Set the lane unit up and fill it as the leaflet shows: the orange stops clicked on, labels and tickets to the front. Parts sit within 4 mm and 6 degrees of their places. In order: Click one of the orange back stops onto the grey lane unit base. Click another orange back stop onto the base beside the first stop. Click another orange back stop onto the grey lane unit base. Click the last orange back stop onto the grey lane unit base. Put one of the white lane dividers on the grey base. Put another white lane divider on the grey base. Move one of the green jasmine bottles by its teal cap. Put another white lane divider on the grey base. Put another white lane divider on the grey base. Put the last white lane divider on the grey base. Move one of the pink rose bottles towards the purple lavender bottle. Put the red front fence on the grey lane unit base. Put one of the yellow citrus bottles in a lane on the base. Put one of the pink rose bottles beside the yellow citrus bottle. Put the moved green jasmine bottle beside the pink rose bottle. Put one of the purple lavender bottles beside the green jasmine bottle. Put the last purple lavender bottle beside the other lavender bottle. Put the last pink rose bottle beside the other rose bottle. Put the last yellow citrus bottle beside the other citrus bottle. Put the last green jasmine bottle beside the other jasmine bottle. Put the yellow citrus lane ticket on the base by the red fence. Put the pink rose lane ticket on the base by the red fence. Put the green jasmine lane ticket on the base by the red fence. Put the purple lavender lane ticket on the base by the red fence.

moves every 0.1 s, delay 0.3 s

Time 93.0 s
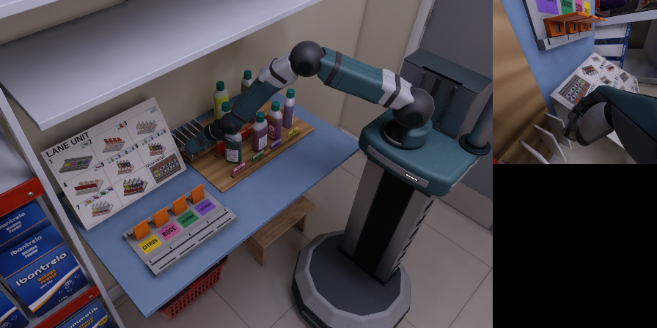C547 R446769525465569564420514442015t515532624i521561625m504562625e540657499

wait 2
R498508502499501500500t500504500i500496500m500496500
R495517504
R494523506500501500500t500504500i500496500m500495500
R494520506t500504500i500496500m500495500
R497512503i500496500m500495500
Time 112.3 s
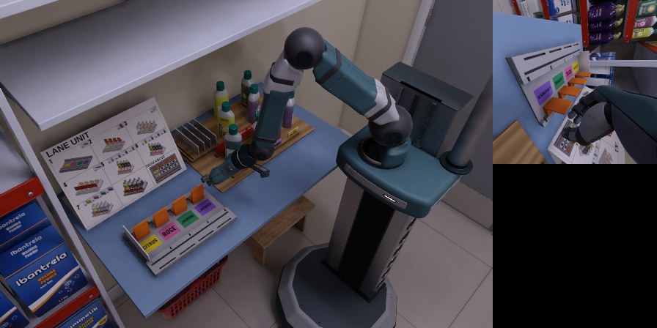C547 R471761483461572557423509436019t516530625i521563625m504563626e533632471

hold
hold
hold
hold
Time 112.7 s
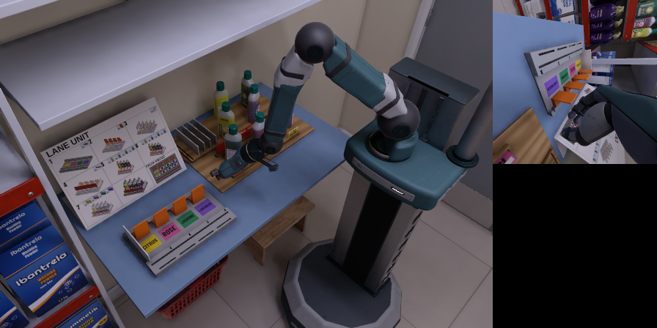C547 R477761488461572557423509436019t516530625i521563625m504563626e538632476

hold
R499499501
R496494508500501499500
R491490517501503498500
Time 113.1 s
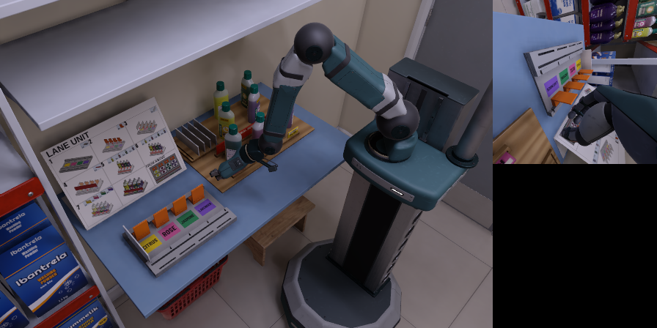C547 R476761487461572557423510436019t516530625i521563625m504563626e538632475

R482490530502504497500
R475493541502505495500
R471500547502506495500
R471506549502506495500
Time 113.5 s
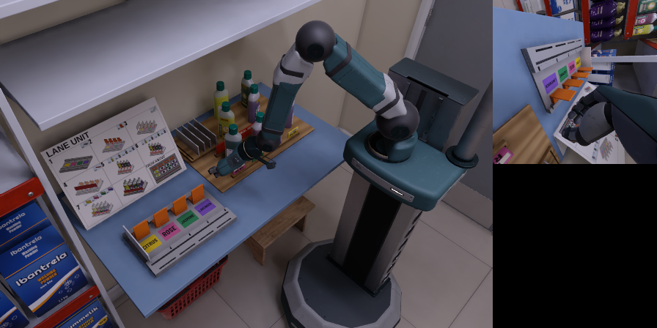C547 R475759491463572558422511438019t516530625i521563625m504563626e540631477

R471511548502505496500
R472514547502504496500
R474517545502503496500
R477517540502503497500
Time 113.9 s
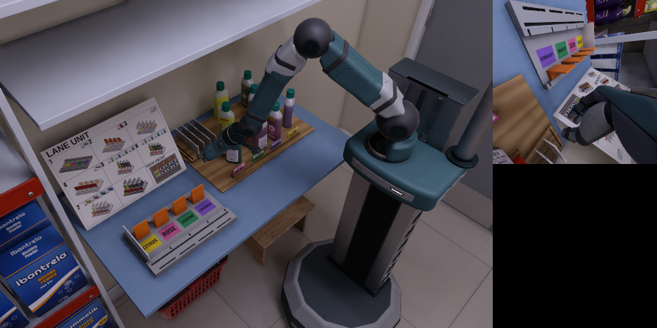C547 R464759509473573563419518444019t516530625i521563625m504563626e538634485

R484514529501502498500
R490511517
R495506508
R499503502500500500500
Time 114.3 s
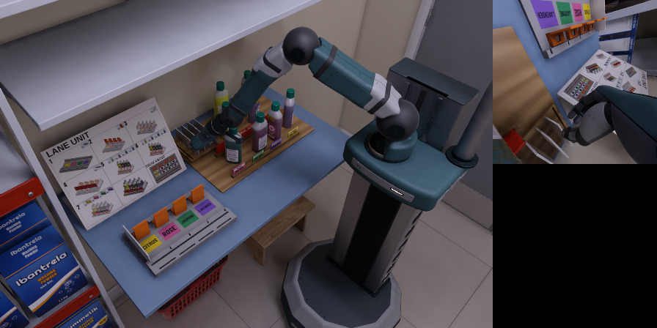C547 R453765527481573566417524449019t516530625i521563625m504563626e533645493

hold
hold
hold
hold
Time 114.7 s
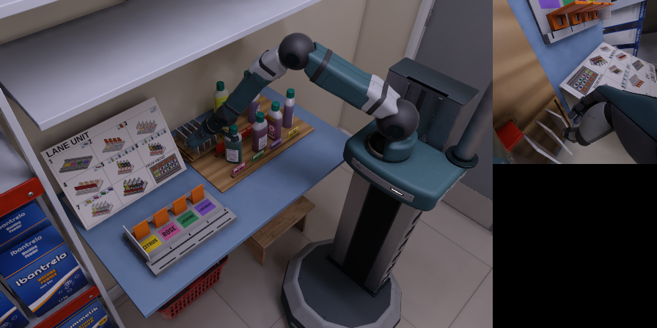C547 R451768532483573567417526450019t516530625i521563625m504563626e531649495

hold
R497509502t500506500i500496501m500495500
R494518504
R493523506500501500500t500506500i500495500m500494500
R493521505t499506499i500493499m500494499
R497513503t499506500i500493500m500494500
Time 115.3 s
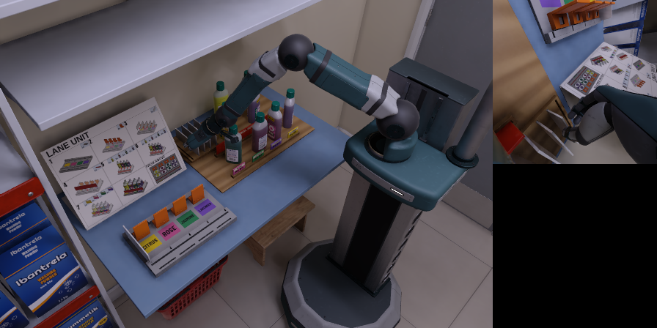C547 R450770532483572567417526450014t516532625i521562626m504561626e531650496

R499505500i500494500m500495500
Rt500501500m500500499
R500501500t502518493i499489495m500495497
Rt505534482i498480489m501490494
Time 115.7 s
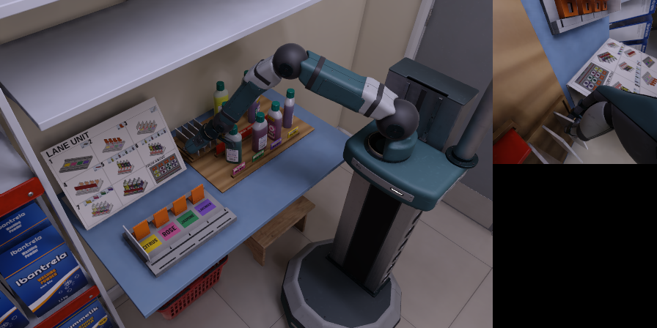C547 R448777534483573567417526451003t515537625i521555626m504555626e528658497

Rt507543473i497473483m501485492
Rt507540474
Rt507540475i497472484m500483491
hold
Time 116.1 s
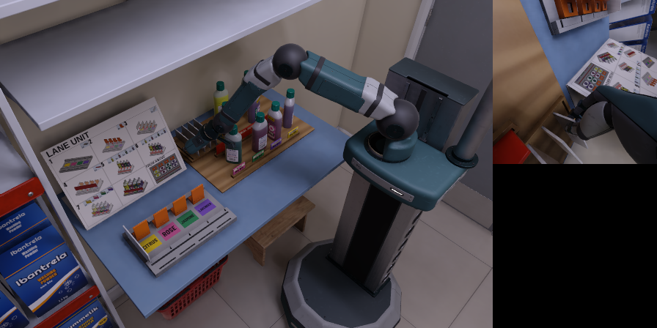C547 R448778534483573567417525451000t515540624i521553625m505555625e528658497

R502499502
R502496502
R502492502
R501488502
R500486501500500500500
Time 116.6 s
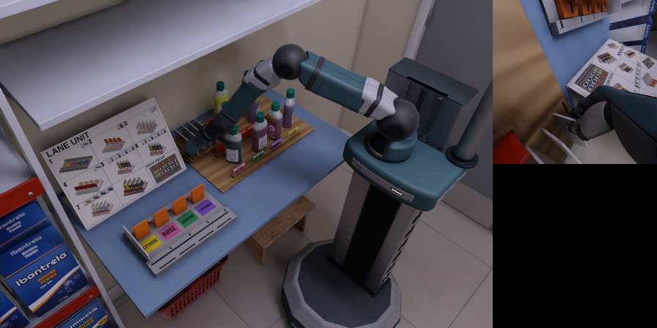C547 R447778533483573567417525451000t514540624i521553625m505555625e528659497

R496481498500499500500
R494476496
R495471496500499500500
R499469496
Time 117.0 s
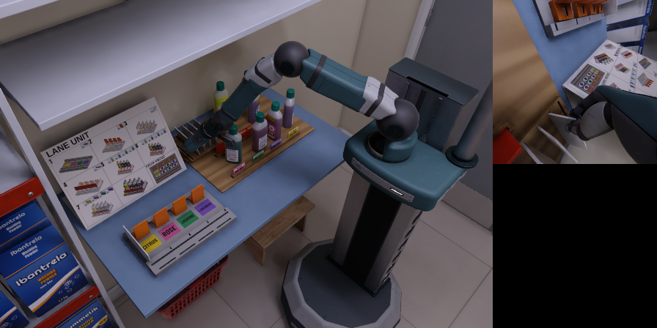C547 R447774533483573567417525450000t514541623i521553625m505555625e529656496

R502469484498500502500
R505471467496500504500
R508476451495499505500
R510482442495497504500
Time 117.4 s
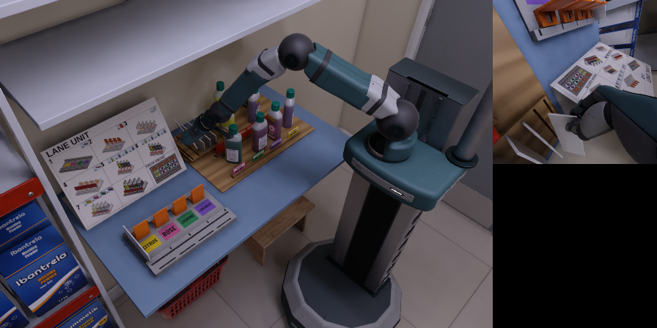C547 R445763531482573566418525449000t514542623i521553625m505555625e531648494

R510488439496495504500
R509491438496494504500
R509492437496494505500
R509492437495494505500
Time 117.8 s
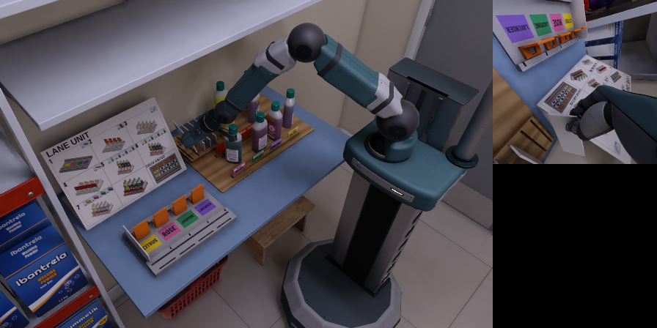C547 R448753513476575561417517447000t514542623i521553625m505555625e536637485

R508492442495494504500
R506493452496495503500t508538477m500482490
R504496471498497502500
R502499488
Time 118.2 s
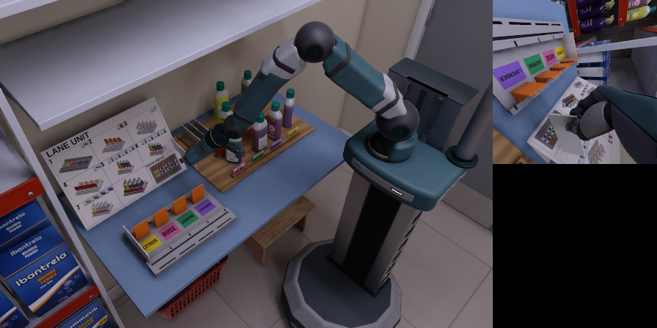C547 R452749487466577554421508439000t514542623i521553625m505555625e539631475

R500500497
R500500499500500500500
hold
hold
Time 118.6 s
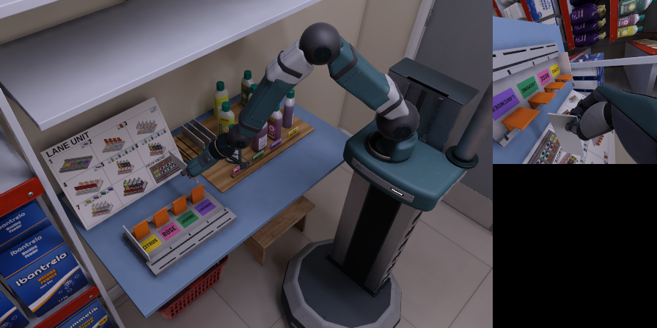C547 R453747474461577550424503435000t515541623i521553625m506555625e541629469

hold
R510496497498501501500
R522493492496502502500
R536500488496501504500t508538477m499482489
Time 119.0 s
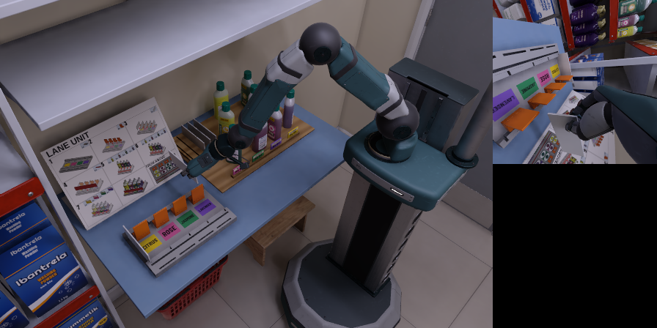C547 R453747474460577549424503435000t515541623i522553625m506555625e541629469

R541510488497500505500
R529511493
R511505497
R501501500500500500500
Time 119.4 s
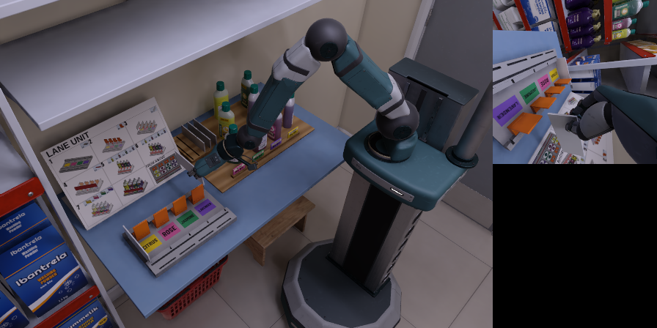C547 R461746471459578547424498436000t515541623i522553625m506555625e544625468

R500500500
hold
B501500500
B507500500
B519500500
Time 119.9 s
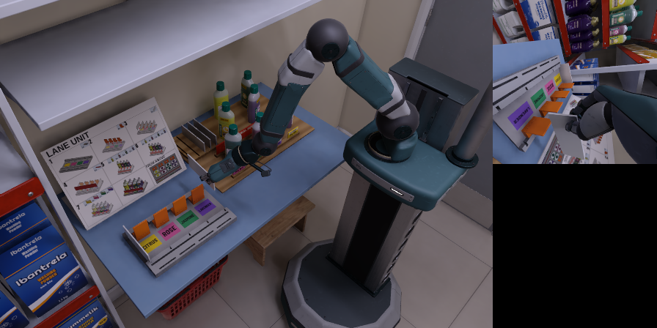C547 R469749469456578546424495435000t515541623i521553625m505554625e544625467

B534500500
B547500500
B557500500
B563500500
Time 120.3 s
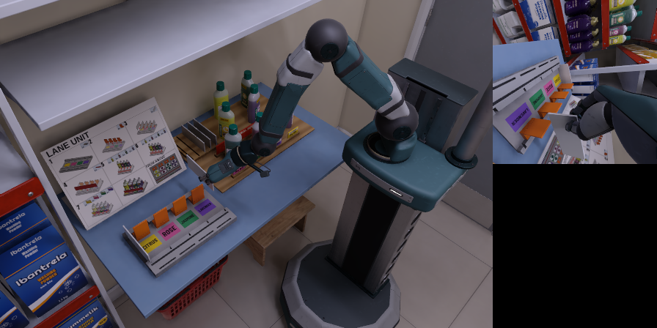C547 R467748467456578545424495435000t515541623i521553625m505554625e542625465

B565500500
B563500500
B558500500
B550500500
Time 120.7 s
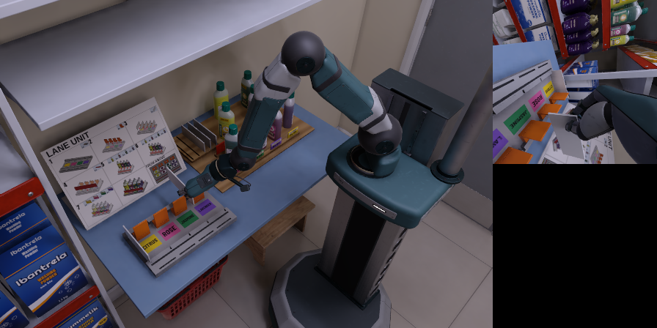C547 R450749452456578545424495435000t515541623i521553625m505554625e526625450

B539500500
B525500500
hold
hold
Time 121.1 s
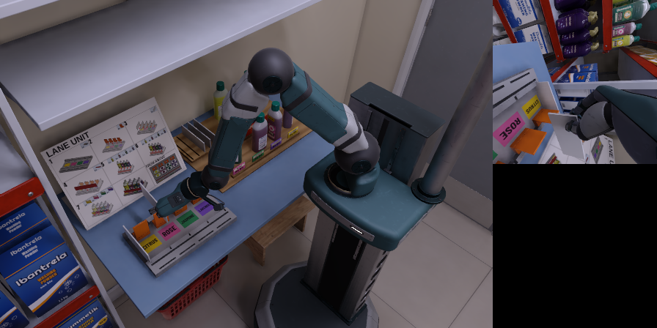C547 R432749435457578546424495435000t515541623i521553625m505554625e508625433

hold
R503488500497502499500 B501500500
R506482498495504498500
R514504496497501500500
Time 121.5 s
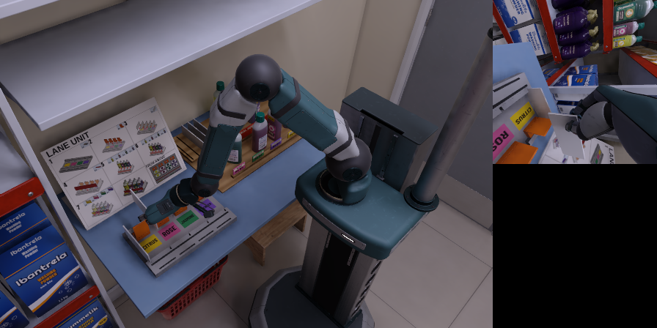C547 R428749431457578546424495435000t515541623i521553625m505554625e504625429

R521536496501498504500
R517554497
R508555498501499502500
R503543499
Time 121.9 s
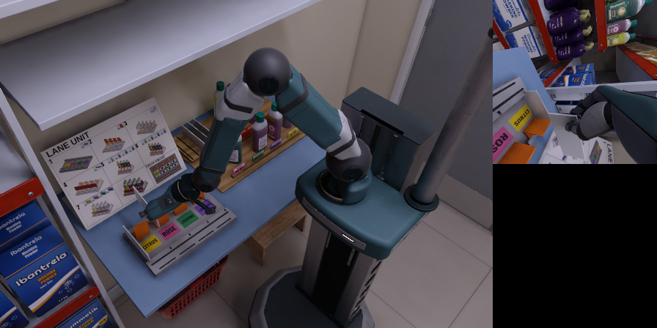C547 R431746430458580543422493438000t515541623i521553625m505554625e507622429

R502530500
R501515500
hold
Ri497472483m501481488
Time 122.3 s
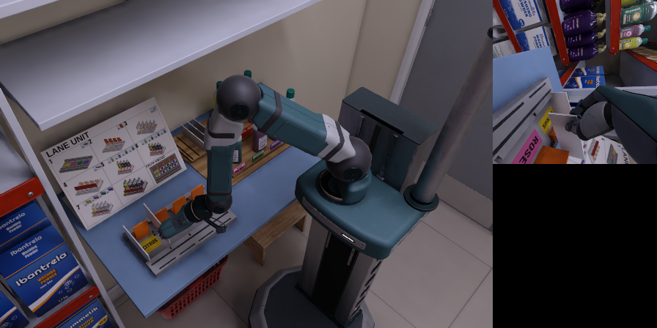C547 R435767429455578544424491436000t515541623i521553625m505554625e492639427

hold
hold
Rm502483489
hold
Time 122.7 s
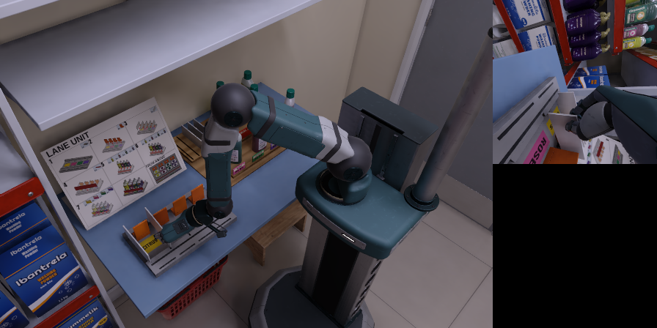C547 R435771429455578544424491436000t515541623i521553625m504554625e490642427

hold
R499502499504497499500
R497505499508494498500
R497506499509493497500
R498506498507494497500
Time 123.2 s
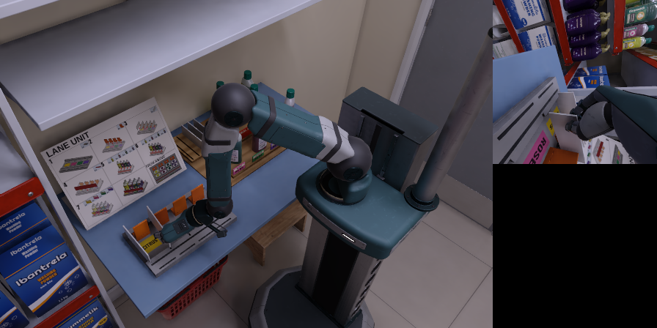C547 R435771429455578544424491436000t515541623i521553625m503553625e490642427

R499505499504496498500
R500504499
R500504500
R500503500500500500500
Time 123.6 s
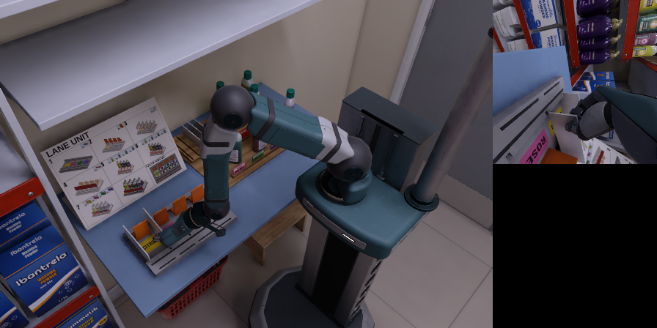C547 R434773429453574548429501429000t515541623i521553625m503553625e489643427

R500502500
hold
Rt508537478i497471483
hold
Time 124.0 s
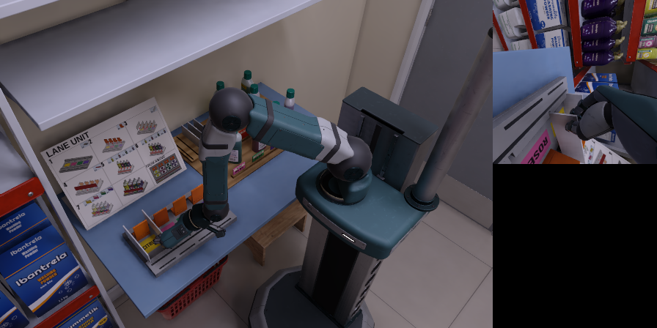C547 R434774428453574548430503428000t515541623i521553625m503553625e488645426

hold
R502500499
R503500498499500501500
R503502499
R502503500
R501505501
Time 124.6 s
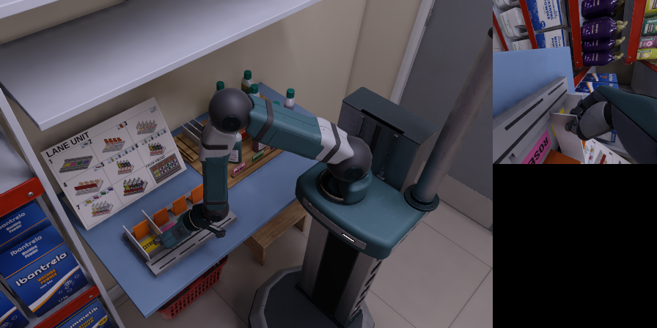C547 R434775428453574548430503428000t515541623i521553625m503553625e488645426

R501505501
R501504501500500498500
R500503501500500497500
R499502501500500495500
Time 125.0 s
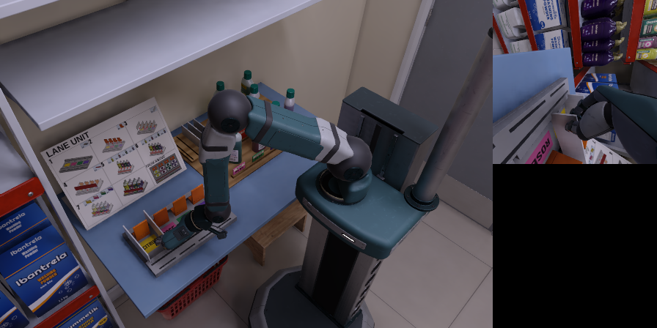C547 R435776428453574548430502428000t515541623i521553625m503553624e488646426

R498501501500500495500
R498501501500500496500t506537478i497470482
hold
hold
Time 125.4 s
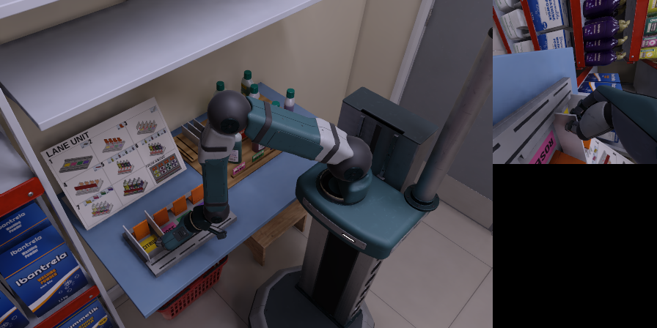C547 R435777428456576548430505429000t516541623i521554625m503553624e488646426

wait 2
R500496501
R500490501
R500486501
R500486500
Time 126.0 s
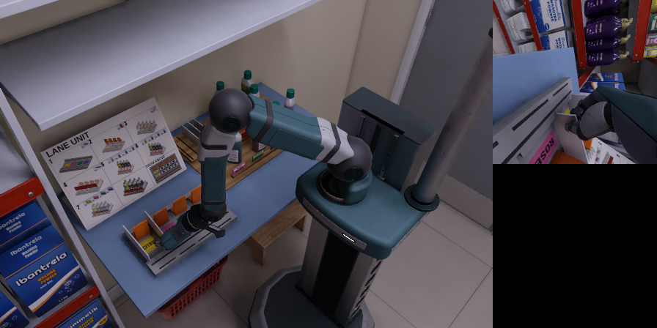C547 R435777428458577548430507429000t516541623i521554625m503553624e488645426

R500491500
hold
hold
R500499501500500500500
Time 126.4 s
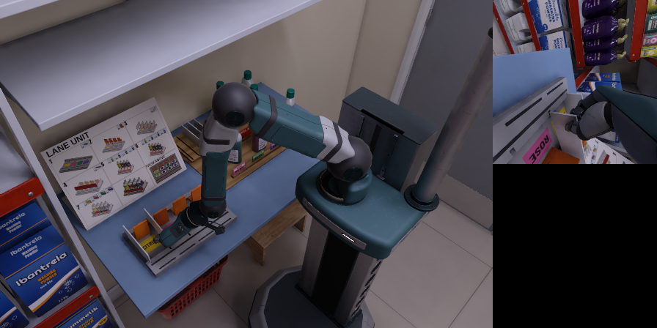C547 R435772429458577548430507429000t516541623i521553625m503553624e491641427

hold
hold
hold
R498503499501499500500t505537479m502484491
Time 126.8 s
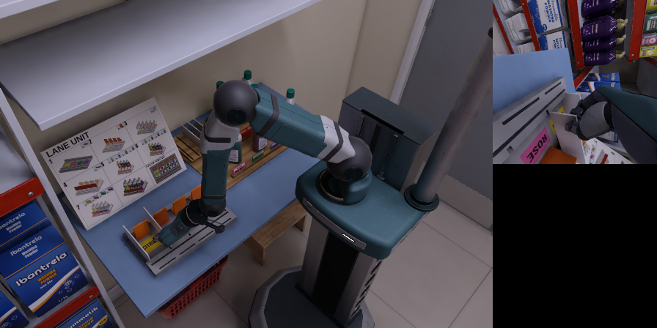C547 R435771429458577549430507429000t516541623i521553625m503553624e491640427

R497505499503497499500
R498506499
R499505499
R500504500
R500503500
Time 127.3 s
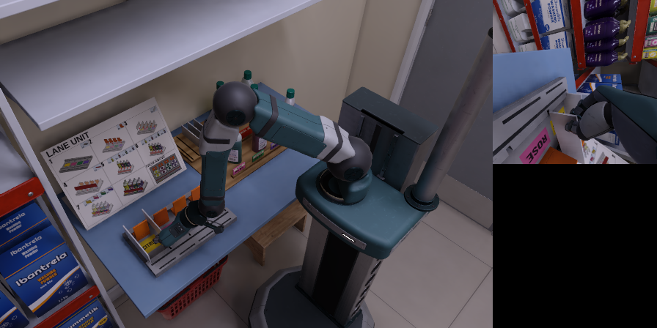C547 R434773429458576549432510427000t515541624i521553625m504553625e491641427

R500502500
hold
hold
hold
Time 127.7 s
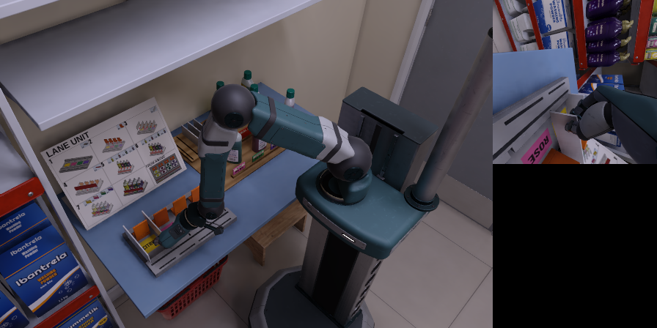C547 R434774428458576549432510427000t515541624i521553625m504553625e490642426

hold
R501500500499501501500
R502500499
R502501499499501501500
R501501500
R501502501
